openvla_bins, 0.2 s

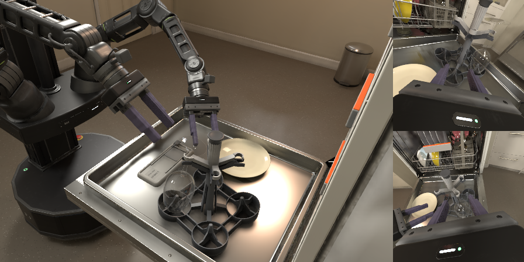R -83 -5 695, 65 74 18, -38 52 -77, 58. L 29 31 889, 12 92 -38, -97 3 -23, 54. Camera 688, 4 -80 -60

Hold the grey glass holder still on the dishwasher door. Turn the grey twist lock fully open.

151 120 122 121 139 110 134 127 133 114 103 141 127 124
